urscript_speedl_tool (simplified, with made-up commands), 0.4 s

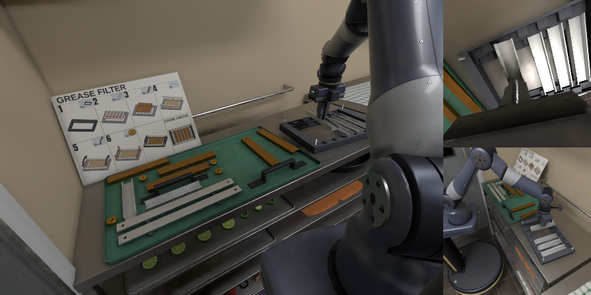R 341 346 723, -2 100 6, 97 1 25, 7. Base. Camera 417, -5 52 85, 99 10 0

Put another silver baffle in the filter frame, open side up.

speedl(in_tool([-0.011, 0.055, 0.047, 0.00, 0.01, -0.18]), a=5)
rq_move(230)
set_base([0.000, 0.000, 0.000])
